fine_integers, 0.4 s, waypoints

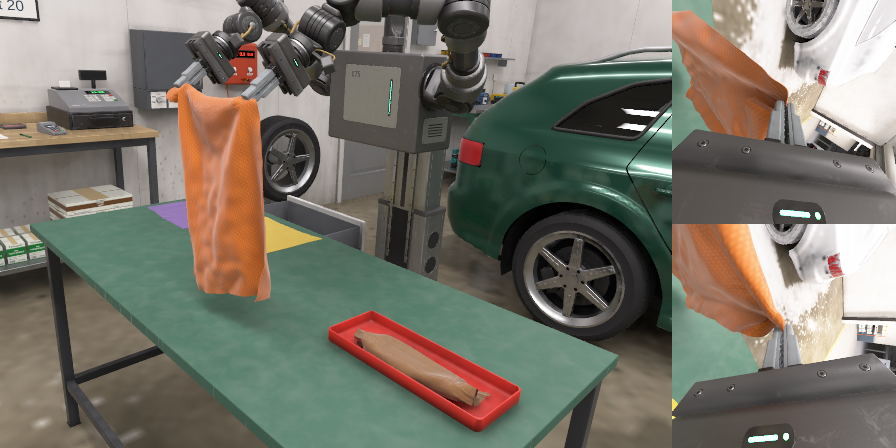R 719 -32 1303, 79 3 -61, 62 -4 79, 2. L 720 229 1302, 79 -5 -61, 61 0 79, 3. Base. Camera 1307 1061 1389, -67 -67 -31, -72 69 5
71866,-3227,130253,17154,16657,8659,219,72018,22931,130160,16850,16406,7671,269,0,0,0

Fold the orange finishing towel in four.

72031,-3239,130131,17139,16668,8653,0,72266,22974,129835,16844,16406,7672,576,3,0,-1
